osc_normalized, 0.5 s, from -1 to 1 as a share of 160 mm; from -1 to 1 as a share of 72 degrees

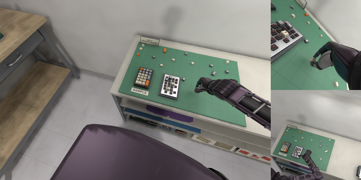R 503 -156 53, -1 0 -100, 98 21 -1, 4, tips 12 27 104, 13 51 105, 5 37 56, -9 34 50, -18 34 45. Base. Camera 108 24 587, 42 20 -89, 42 -91 0

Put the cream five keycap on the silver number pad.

[-0.059, 0.254, 0.031, 0.002, 0.001, -0.351, 1.00, 0.009, 0.001, -0.002, 0.000, 0.000, 0.000, 0.000, 0.000, 0.000, -0.002, 0.005, -0.007, 0.000, 0.000, 0.000, 0.000, 0.000, 0.000]
